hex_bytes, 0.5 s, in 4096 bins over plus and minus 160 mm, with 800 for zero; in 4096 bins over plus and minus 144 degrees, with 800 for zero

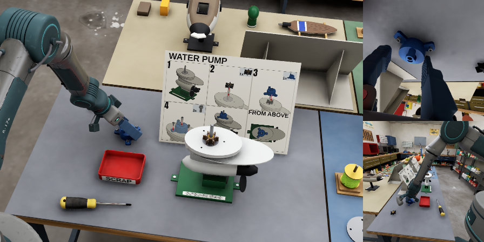R -155 1162 1071, 38 87 32, -65 0 76, 68. Base. Camera 1192, 2 73 68, 100 -3 0

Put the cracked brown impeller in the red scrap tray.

5DA72843B8077FF7FB3F3800800800
